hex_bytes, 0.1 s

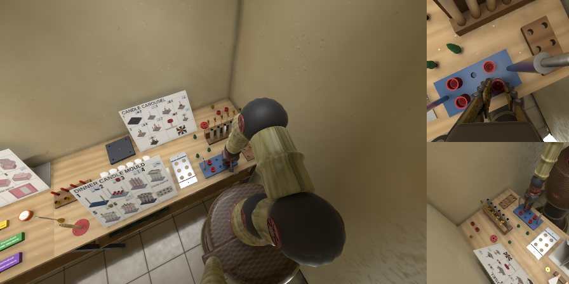R 93 994 431, -1 98 18, 100 0 4, 30. Base. Camera 1853, 0 87 50, 100 0 0

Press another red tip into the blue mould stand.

7F47FB82980980380FE0D800800800
